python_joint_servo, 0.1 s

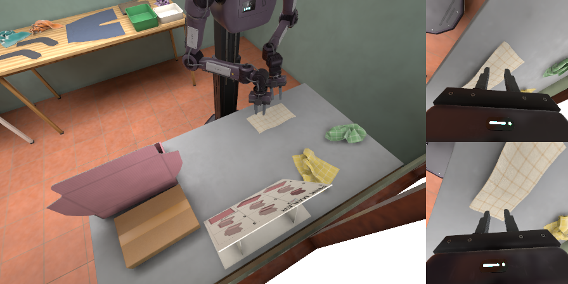R joints -8 14 -39 106 4 -80 87, 364 -51 77, 21 3 -98, 74 64 18, 31. L joints -18 29 -52 115 43 -60 -33, 312 101 73, 44 0 -90, 68 65 33, 33. Torso joints 870. Base. Camera 924 -589 885, -52 22 -83, 45 89 -4
right.servo_j([-0.146, 0.250, -0.676, 1.851, 0.072, -1.399, 1.511])
right.gripper.move(0.031)
left.servo_j([-0.321, 0.498, -0.912, 2.005, 0.745, -1.040, -0.571])
left.gripper.move(0.033)
torso.move(0.870)
base.move(0.000, 0.000, 0.000)

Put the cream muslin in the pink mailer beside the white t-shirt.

right.servo_j([-0.111, 0.170, -0.625, 1.789, -0.028, -1.444, 1.393])
right.gripper.move(0.033)
left.servo_j([-0.330, 0.428, -0.890, 1.981, 0.776, -1.043, -0.507])
